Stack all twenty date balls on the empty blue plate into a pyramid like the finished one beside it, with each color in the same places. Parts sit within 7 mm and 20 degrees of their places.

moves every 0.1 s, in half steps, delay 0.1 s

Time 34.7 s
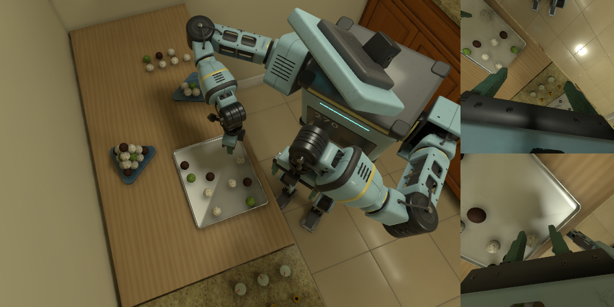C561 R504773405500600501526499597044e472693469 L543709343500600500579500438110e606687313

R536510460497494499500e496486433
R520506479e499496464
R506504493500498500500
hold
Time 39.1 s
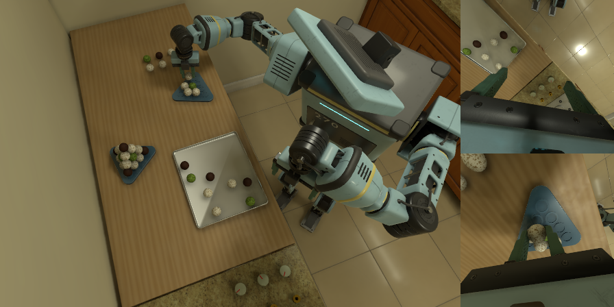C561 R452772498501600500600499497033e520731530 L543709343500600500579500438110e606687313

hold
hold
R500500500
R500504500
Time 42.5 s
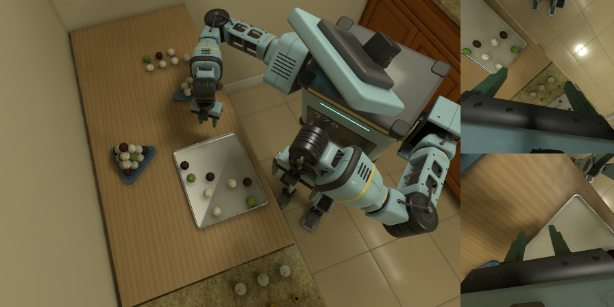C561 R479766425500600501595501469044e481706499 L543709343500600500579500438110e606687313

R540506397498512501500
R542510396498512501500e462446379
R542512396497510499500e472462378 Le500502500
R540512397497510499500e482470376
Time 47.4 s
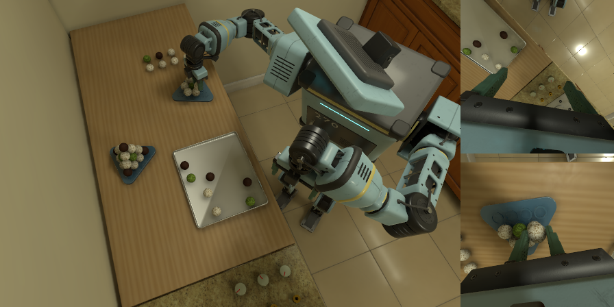C561 R462770488500600499552500415033e523729532 L543709343500600500579500438110e606688313

R487508567500510500500
R491510549503508501500
R495504526501504502500
R499500509500502500500
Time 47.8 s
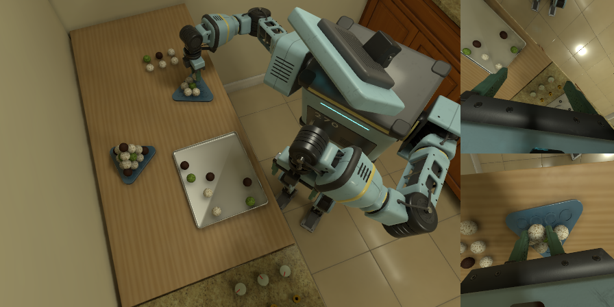C561 R461772497500600500548500413033e528729533 L543709343500600500579500438110e606687313

hold
R499500498
R499504498
R499522498
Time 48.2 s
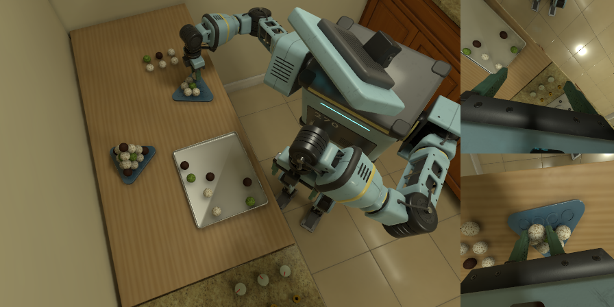C561 R461773497500600500548500412033e528729533 L543709343500600500579500438110e606687313

R499538498
R500538500
R502528499
R500516500
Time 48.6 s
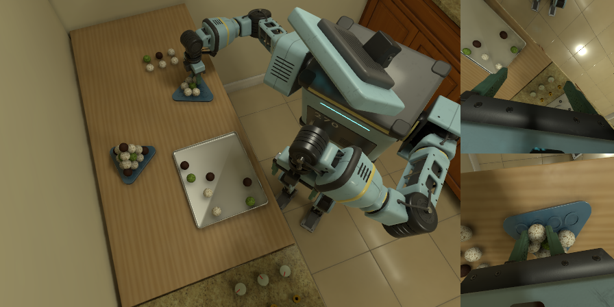C561 R461780497500600500548500412033e529731533 L543709343500600500579500438110e606687313

R500508500
R500504500
R500502500500500500511
hold
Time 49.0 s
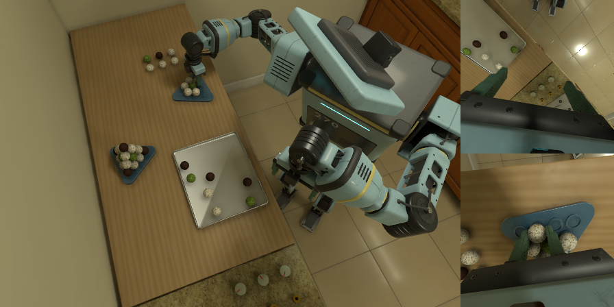C561 R461781497500600500548500412035e529731533 L543709343500600500579500438110e606687313

hold
hold
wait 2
R499474498
R501450491
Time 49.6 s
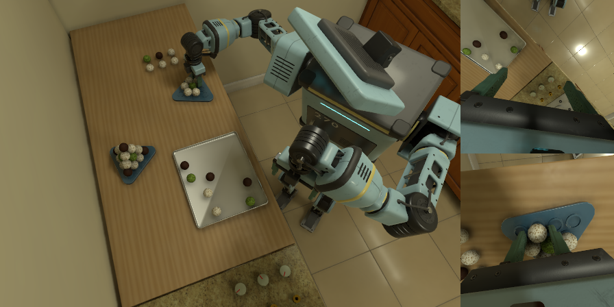C561 R461777497500600500548500412044e529731533 L543709343500600500579500438110e606687313

R507450461500502500500
R512462425500506500500
R512474403500506500500
R515484394500506500500
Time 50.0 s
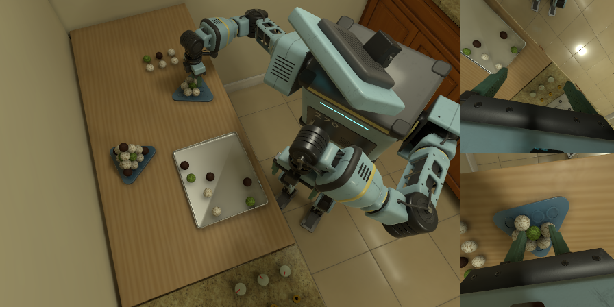C561 R463770483499600500545500411044e522730531 L543709343500600500579500438110e606687313

R516490391500506500500e434480472
R516494391500506500500e430474469
R516496391499506498500e425472460
R513498390498506501500e421466451
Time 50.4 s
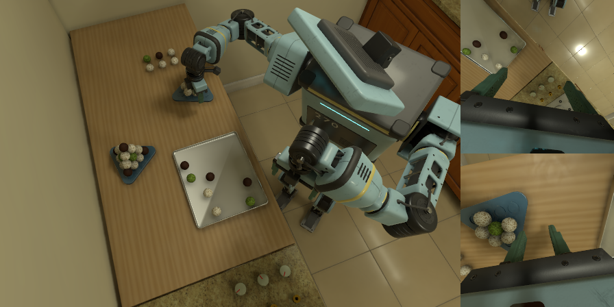C561 R466768459500600501541501409044e506724524 L543709343500600500579500438110e606687313

R515500389498506501500e421458445
R515500389498506501500
R515500389497506499500
R516504391499506498500
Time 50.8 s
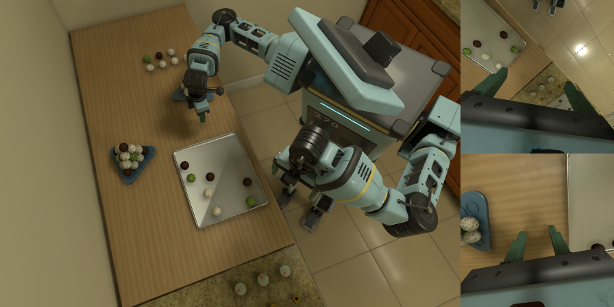C561 R470768435500600500537500407044e489714510 L543709343500600500579500438110e606687313

R513502390498506501500
R513504390498506501500
R515504389498506501500e452448392
R515506389498506501500e461458387
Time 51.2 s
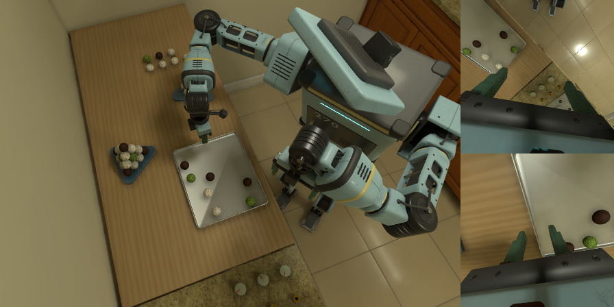C561 R473769412499600501533501405044e475700487 L543709343500600500579500438110e606687313

R515508389497504499500e471464385
R515506389497504499500e481470383
R516508391498506501500e489482382
R516510391498506501500
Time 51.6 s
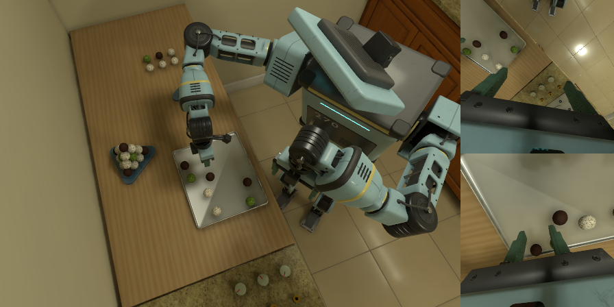C561 R476771388500600500529500404044e471694461 L543709343500600500579500438110e606687313

R515514400500506500500
R512510410498506501500
R511510429498504501500
R509508450497504499500
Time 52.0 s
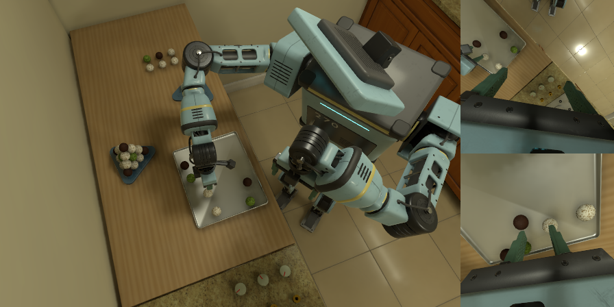C561 R480774367500600500524500403044e472693440 L543709343500600500579500438110e606687313

R503504473
hold
hold
hold
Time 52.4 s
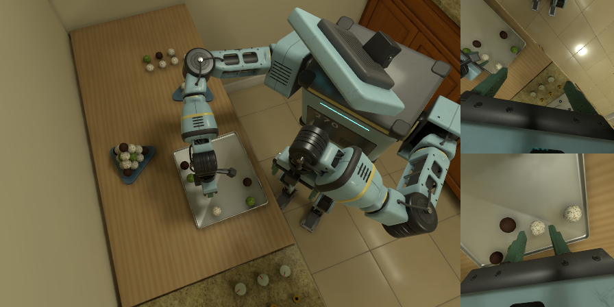C561 R480774365500600500523500403044e473693437 L543709343500600500579500438110e606687313

R500500500
hold
R500512500
R500532500
R500542500503500501497
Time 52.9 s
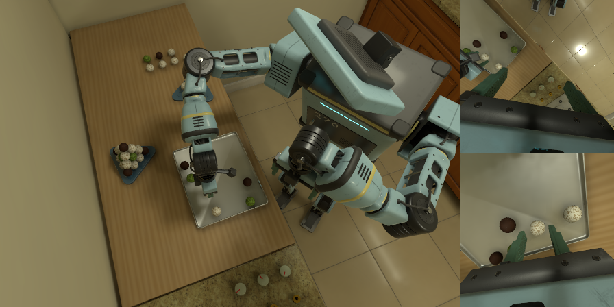C561 R480776365500600500524500403044e473695436 L543709343500600500579500438110e606687313

R501536502503500501496
R500522500500500500497e499516496
R498512501e497514503
R498506501498500501497
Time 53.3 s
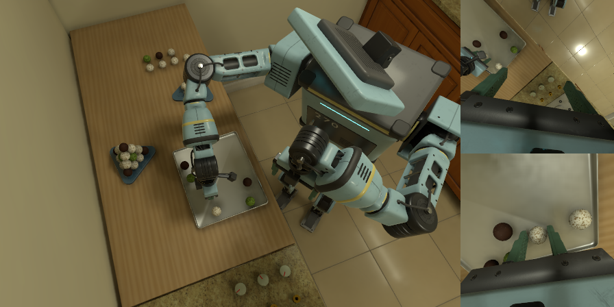C561 R480783365500600501524501403038e473698435 L543709343500600500579500438110e606688313

hold
R500500500500500500497
hold
hold
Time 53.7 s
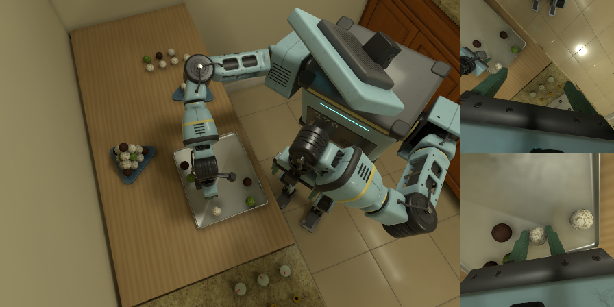C561 R480783365500600500524500403033e472698435 L543709343500600500579500438110e606687313

R501476504
R501454513
R496448540500502500500
R492458569500506500500
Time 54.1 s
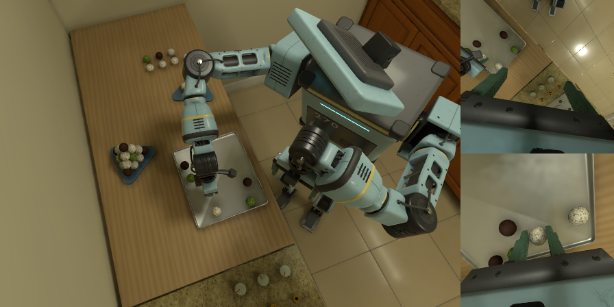C561 R479776369500600500523500403033e472694441 L543709343500600500579500438110e606687313

R489468590500506500500
R489476599502506499500
R489482601502506499500e499510610
R490486602500506500500
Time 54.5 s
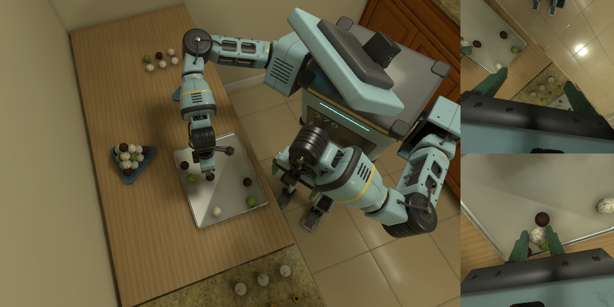C561 R477769392500600500518500402033e471693463 L543709343500600500579500438110e606688313

R490490602500506500500
R490492602502506499500
R490496602502506499500
R490496602502506499500
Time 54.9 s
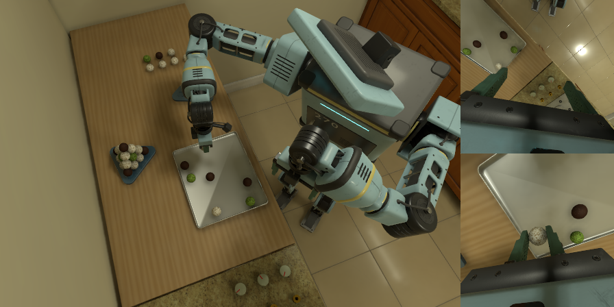C561 R475768414500600500513500401033e476700488 L543709343500600500579500438110e606688313

R488498603502506499500
R488498603502506499500
R491500604502506499500e567564590
R491502604500506500500
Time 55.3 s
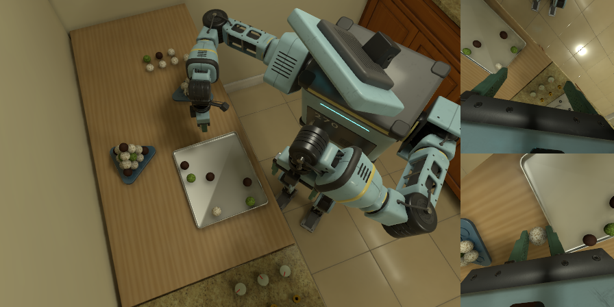C561 R473767434500600500510499400033e489715509 L543709343500600500579500438110e606688313

R489502605502506499500
R488504603502506499500
R488504603503506501500
R488506603503506501500
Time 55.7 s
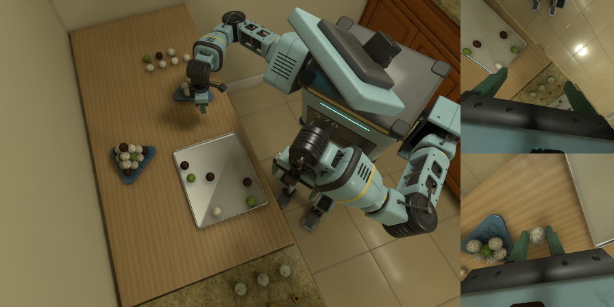C561 R471768459500600500505500400033e507727523 L543709343500600500579500438110e606687313

R488506603502506499500e574524538
R490508602500506500500e572514532
R492510595500506500500
R492510585502506499500
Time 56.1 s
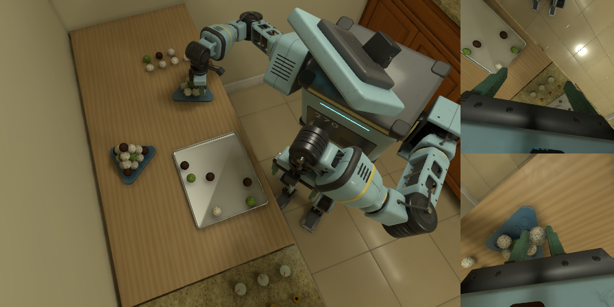C561 R469770478500600499501499400033e523732531 L543709343500600500579500438110e606687313

R492510567503506501500
R494508547
R497506525500502500500
R499502509
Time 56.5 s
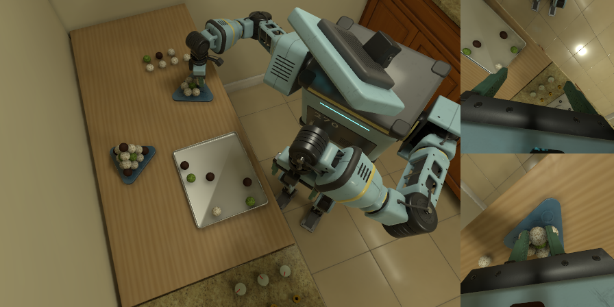C561 R468772489500600500498500400033e529733532 L543709343500600500579500438110e606687313

hold
hold
R499520498
R499540498
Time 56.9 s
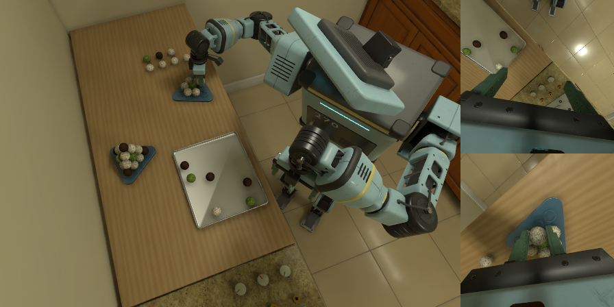C561 R468775489500600500498500400033e530733532 L543709343500600500579500438110e606687313

R499540498
R500528500
R500516500
R500510500
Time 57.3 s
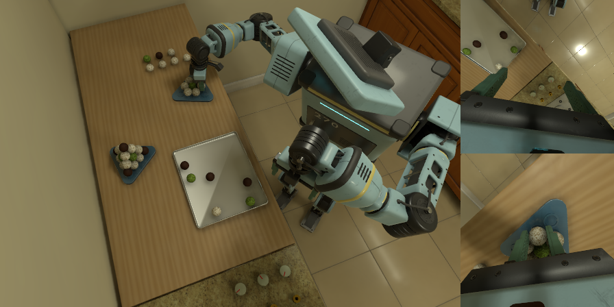C561 R468780489500600500498500400033e531735532 L543709343500600500579500438110e606687313

hold
R500502500500500500511
hold
hold
